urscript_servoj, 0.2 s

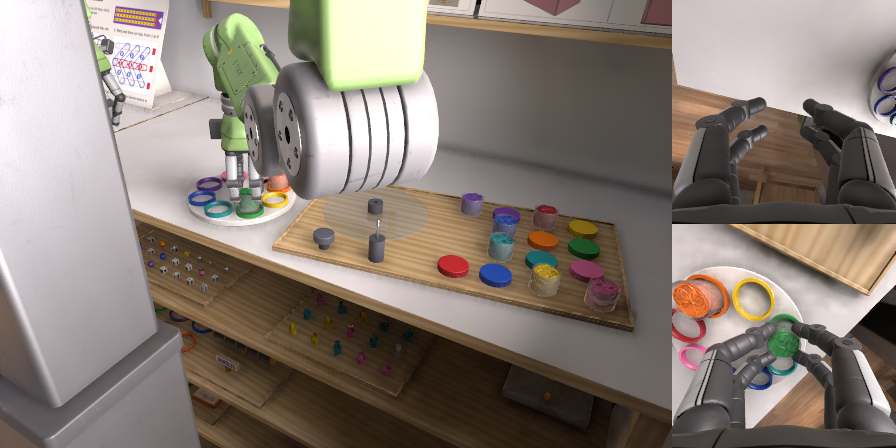R joints -51 -4 63 43 136 126 -27, 366 160 853, 0 0 -100, -83 -56 0, 16, tips 19 -16 145, 18 16 145, -18 17 145, -18 -17 145. L joints 50 -28 90 48 57 -144 110, 328 496 935, 0 0 -100, 23 -97 0, 40, tips 18 28 147, 18 -28 147, -18 -28 146, -18 28 147. Torso joints 720. Base. Camera -256 -385 1277, 74 43 -52, 51 -86 1
servoj([-0.8969, -0.0769, 1.0937, 0.7497, 2.3673, 2.1978, -0.4677]) # right
rq_move(222) # right
set_thumb([0.019, -0.016, 0.145]) # right
set_index([0.018, 0.016, 0.145]) # right
set_middle([-0.018, 0.017, 0.145]) # right
set_ring([-0.018, -0.017, 0.145]) # right
servoj([0.8747, -0.4805, 1.5730, 0.8442, 0.9923, -2.5160, 1.9269]) # left
rq_move(174) # left
set_thumb([0.018, 0.028, 0.147]) # left
set_index([0.018, -0.028, 0.147]) # left
set_middle([-0.018, -0.028, 0.146]) # left
set_ring([-0.018, 0.028, 0.147]) # left
set_torso([0.720])
set_base([0.000, 0.000, 0.0000])

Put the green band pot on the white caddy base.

servoj([-0.8958, -0.0752, 1.0699, 0.7568, 2.3830, 2.1717, -0.4531]) # right
rq_move(253) # right
set_thumb([0.018, -0.006, 0.141]) # right
set_index([0.019, 0.000, 0.139]) # right
set_middle([-0.017, 0.001, 0.139]) # right
set_ring([-0.017, 0.001, 0.138]) # right
set_thumb([0.018, 0.029, 0.147]) # left
set_index([0.018, -0.027, 0.147]) # left
set_ring([-0.018, 0.029, 0.147]) # left
set_base([0.000, 0.000, 0.0001])
